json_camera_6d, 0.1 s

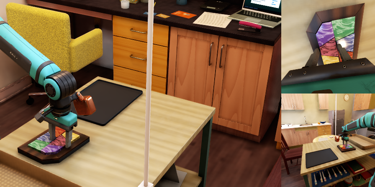R -283 165 1567, -9 86 51, -86 -33 40, 59. Camera 1741, 2 -89 -46
{"arm": {"position": [-0.283, 0.165, 1.567], "rotation": [-0.507, 0.399, -0.764, -0.857, -0.328, 0.397], "gripper": 0.059}}

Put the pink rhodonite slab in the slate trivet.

{"arm": {"position": [-0.283, 0.162, 1.565], "rotation": [-0.507, 0.399, -0.764, -0.857, -0.328, 0.397], "gripper": 0.069}}
